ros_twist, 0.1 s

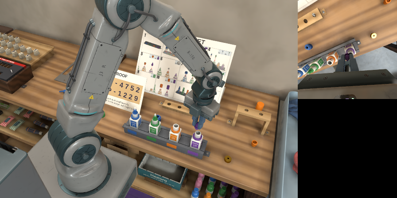R 378 -265 140, 1 0 -100, -31 -95 0, 13. Base. Camera -251 -364 832, 66 31 -68, 42 -91 0

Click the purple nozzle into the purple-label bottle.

twist: {linear: {x: -0.016, y: -0.023, z: -0.010}, angular: {x: 0.00, y: 0.00, z: 0.00}}
gripper: {position: 0.009}
cmd_vel: {linear: {x: 0.000, y: 0.000}, angular: {z: 0.00}}
